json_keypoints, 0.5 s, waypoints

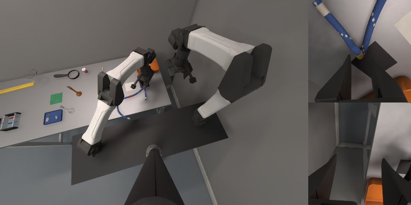R 309 -243 164, 6 -1 -100, 0 100 -1, 75. L 392 -45 38, 1 -5 -100, 65 76 -3, 30. Camera 8 -14 680, 35 -9 -93, -26 -97 0
{"right": {"points": [302.1, -241.5, 284.0, 309.1, -290.5, 164.8, 308.8, -195.5, 163.6]}, "left": {"points": [390.4, -38.8, 157.7, 408.2, -26.3, 37.0, 375.7, -64.3, 38.7]}}

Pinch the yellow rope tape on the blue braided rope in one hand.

{"right": {"points": [302.1, -241.4, 284.0, 309.2, -290.4, 164.8, 308.9, -195.4, 163.6]}, "left": {"points": [390.5, -39.3, 144.0, 408.5, -27.0, 23.4, 376.0, -65.0, 25.1]}}
